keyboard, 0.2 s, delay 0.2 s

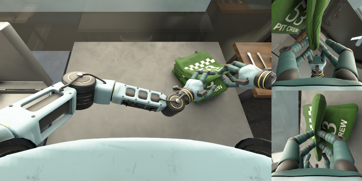R 378 472 309, -28 72 64, 29 70 -66, 2, tips 18 -10 129, 19 8 128, -19 9 129, -19 -8 128. L 302 469 274, 81 18 56, -28 -72 63, 43, tips 19 30 131, 19 -29 131, -19 -30 131, -19 30 131. Base. Head 0 64. Camera 634, 0 90 43, 100 0 0

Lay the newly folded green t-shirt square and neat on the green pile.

R> x2 L> a14 r1 s5 i1 z8 thumb 0 2 0 index 0 -1 0 middle 0 -1 0 ring 0 1 0
